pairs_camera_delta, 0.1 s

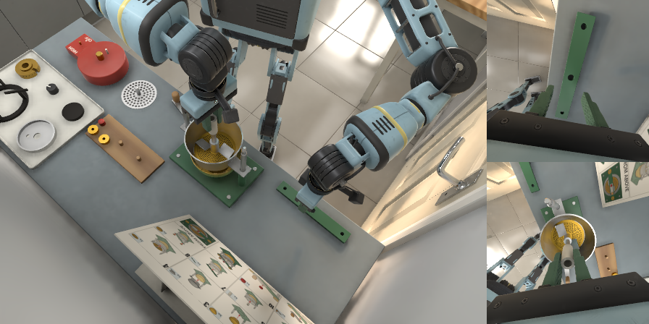R -70 -91 766, -3 43 90, -71 63 -32, 21. L 172 98 881, -2 42 90, -66 67 -33, 53. Base. Camera 884, 3 -43 -90

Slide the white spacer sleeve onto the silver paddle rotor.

R: position x=-1 y=+11 z=+23 rotation rx=-0.2 ry=+0.0 rz=+0.0 grip=-21 | L: position x=+0 y=+0 z=+0
